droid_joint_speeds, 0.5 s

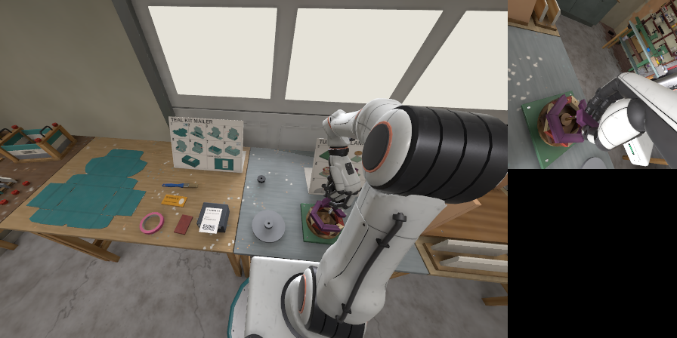R joints 9 14 111 -49 108 104, 414 -116 192, -8 20 -98, -85 -53 -4, 17, tips 22 48 175, 34 87 177, 9 87 177, -14 61 80, -31 59 72. Torso joints 576. Base. Camera 19 163 799, 65 6 -76, 9 -100 0

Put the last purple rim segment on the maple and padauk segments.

[0.12, -0.20, 0.53, -0.22, -0.79, -0.21, 0.98, 0.000, 0.000, 0.000, 0.000, 0.000, 0.000, 0.000, 0.000, 0.000, 0.000, 0.000, 0.000, 0.000, 0.000, 0.000, 0.000, 0.000, 0.000, 0.000]
